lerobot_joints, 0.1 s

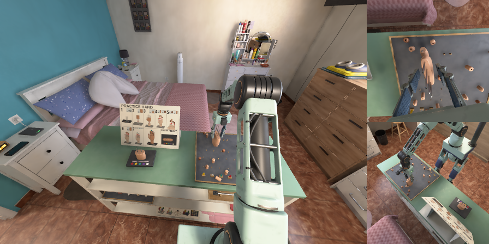R joints 5 48 1 78 -1 53 -15, 620 -42 923, -1 0 -100, 21 -98 0, 52. Torso joints 397. Base. Camera 5 142 1543, 76 6 -65, 8 -100 0
{"j1.pos": 4.6, "j2.pos": 48.4, "j3.pos": 1.1, "j4.pos": 78.4, "j5.pos": -1.2, "j6.pos": 53.5, "j7.pos": -15.4, "grip.pos": 38, "t1.pos": 397.1, "forward.pos": 0.0, "left.pos": 0.0, "turn_left.pos": 0.0}

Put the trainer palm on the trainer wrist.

{"j1.pos": 4.6, "j2.pos": 49.0, "j3.pos": 1.1, "j4.pos": 79.1, "j5.pos": -1.2, "j6.pos": 51.9, "j7.pos": -15.4, "grip.pos": 38, "t1.pos": 397.1, "forward.pos": 0.0, "left.pos": 0.1, "turn_left.pos": 0.0}
